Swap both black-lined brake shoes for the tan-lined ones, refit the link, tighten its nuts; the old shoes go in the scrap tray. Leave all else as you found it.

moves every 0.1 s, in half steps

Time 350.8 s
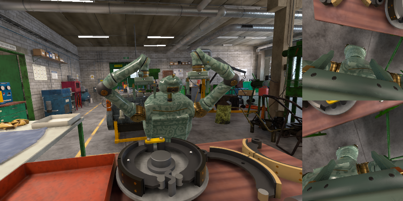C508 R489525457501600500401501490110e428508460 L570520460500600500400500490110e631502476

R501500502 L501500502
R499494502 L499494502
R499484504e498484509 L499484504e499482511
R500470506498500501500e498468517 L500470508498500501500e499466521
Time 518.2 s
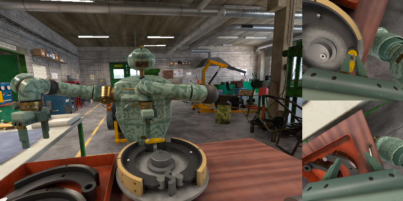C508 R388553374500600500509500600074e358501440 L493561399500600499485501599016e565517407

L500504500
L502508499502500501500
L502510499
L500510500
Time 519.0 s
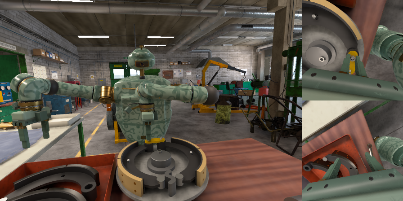C508 R388553374500600500509500600074e358501440 L493564399500600500499500600016e566518407

L500504500500610500500
L500504500500614500500
L500504500502614499500
L500504500502614499500
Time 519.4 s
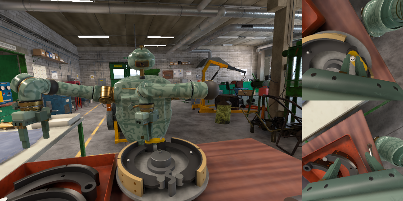C508 R388553374500600500509500600074e358501440 L493564399500600500572500570016e566511407

L500504500502616499500
L500504500502616499500
L500504500502614499500
L500504500502614499500
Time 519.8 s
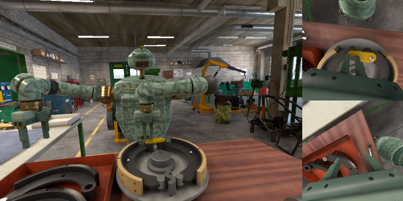C508 R388553374500600500509500600074e358501440 L493564399500600500600500493016e566506408

L500504500502614499500
L500504500502616499500
L500504500502616499500
L500504500502614499500
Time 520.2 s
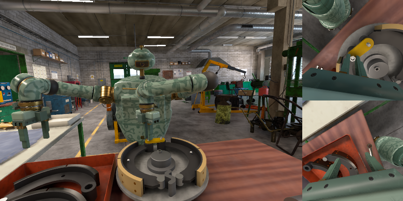C508 R388553374500600500509500600074e358501440 L493564399500600500561500421016e566501409

L500504500502614499500
L500504500502614499500
L500504500502616499500
L499504498502616499500
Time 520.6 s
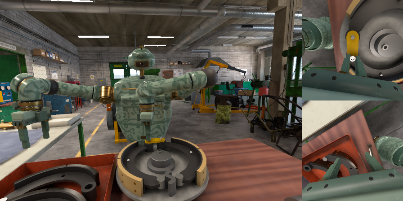C508 R388553374500600500509500600074e358501440 L493564399499600500483500402016e565498409

L499502498502614499500
L499502498502614499500
L499502498502614499500
L499502498500614500500
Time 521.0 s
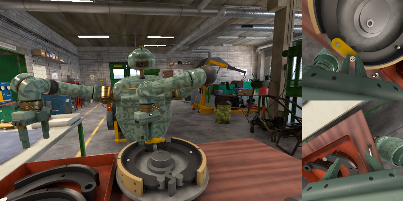C508 R388553374500600500509500600074e358501440 L493564399499600500415500447016e564495410

L499502498500614500500
L499502498500612500500
L499502498500592500500
L499502498500566500510
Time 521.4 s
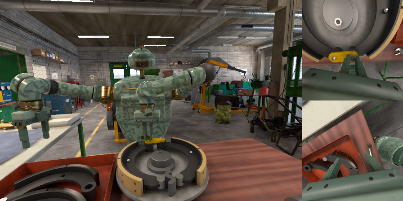C508 R388553374500600500509500600074e358501440 L493564399499600500402499521016e564493411

L499502498500536500500
L500502500500506500500
L501500502500456500500
L501498502500412500500
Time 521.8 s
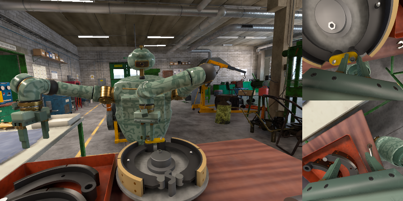C508 R388553374500600500509500600074e358501440 L493565399499600500403499523026e564493411

L500498500500392500500
L500500500499388498500
L501500502499386498500e503516495
L501500502500386500500
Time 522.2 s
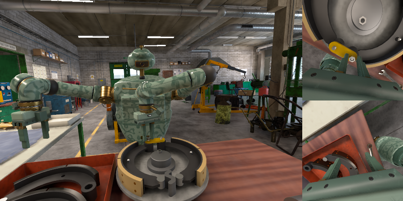C508 R388553374500600500509500600074e358501440 L493565398500600500416500445026e564495410

L501500502498386501500
L501500502498386501500
L501498502500388500500
L500498500500388500500
